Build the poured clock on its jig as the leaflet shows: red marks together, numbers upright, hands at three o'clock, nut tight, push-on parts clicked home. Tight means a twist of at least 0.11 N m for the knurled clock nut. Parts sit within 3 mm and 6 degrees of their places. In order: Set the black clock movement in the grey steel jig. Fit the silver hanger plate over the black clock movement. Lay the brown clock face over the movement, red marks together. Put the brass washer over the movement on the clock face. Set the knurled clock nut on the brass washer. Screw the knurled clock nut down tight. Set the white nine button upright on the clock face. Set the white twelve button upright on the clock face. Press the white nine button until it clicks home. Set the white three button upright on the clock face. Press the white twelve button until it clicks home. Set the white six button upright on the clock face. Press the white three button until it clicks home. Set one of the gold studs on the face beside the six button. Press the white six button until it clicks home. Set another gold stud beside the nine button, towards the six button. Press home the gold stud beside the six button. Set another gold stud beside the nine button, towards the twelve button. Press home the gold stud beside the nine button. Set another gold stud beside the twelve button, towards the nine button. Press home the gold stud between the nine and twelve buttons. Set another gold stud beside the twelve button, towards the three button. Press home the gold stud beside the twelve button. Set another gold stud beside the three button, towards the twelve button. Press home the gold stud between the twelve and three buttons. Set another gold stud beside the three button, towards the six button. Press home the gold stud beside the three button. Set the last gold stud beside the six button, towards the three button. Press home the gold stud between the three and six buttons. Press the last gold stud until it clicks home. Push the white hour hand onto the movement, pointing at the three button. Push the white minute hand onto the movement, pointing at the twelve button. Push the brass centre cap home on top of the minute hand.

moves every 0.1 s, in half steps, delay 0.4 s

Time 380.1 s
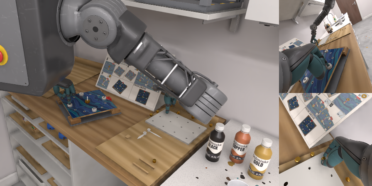C526 R542650502500600501515499599004t515533624i516560626m506543574r490540566e544577391 L424644501531595493407532520000t521456580i517453624m507456574r490460566e314570475

Rt500507498i501493497m500500499r500500499
Rt501511498i502490496m500500497r500500497
R498508493 L498502499
R498496493i502489497m500500497r500500497 L497508498
R496478495m500500497r500500497 L496514495
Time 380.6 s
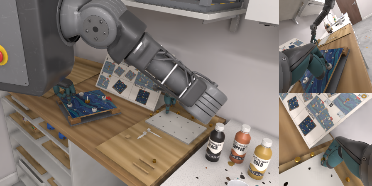C526 R542650503500600501515499599005t515530625i516556627m506543574r490540566e544577391 L424644501531595493407532520000t521456580i517453624m507456574r490460566e314570475

R497454498t500507498i501489496m500500497 L493522492
R496438499t500506498i501492497m500500497r500500497 L490532490500500500500
R478426499500498500500t500505499m500500497r500500497 L487538488
R456420499500496500500i501495499m500500497 L485544486
R429430502499494502500t500501501i500502501m500500507r500500506 L487544488
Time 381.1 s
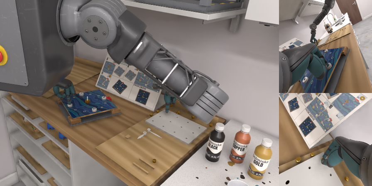C526 R541648502500600500515500599000t516537623i517550624m506544570r490540562e545576391 L424645501532595493408533520000t521456580i517452624m507456574r490460566e314571474

R413442503499494502500t500502501
R400456503500492500500t500503501 L496534489
R396466502500492500500t500505500 L502522491i501506498
R414480501t500503499r500500501 L505518494
R457490500500498500500t501507497i501493498m500500498r500500499 L502518494i501506498
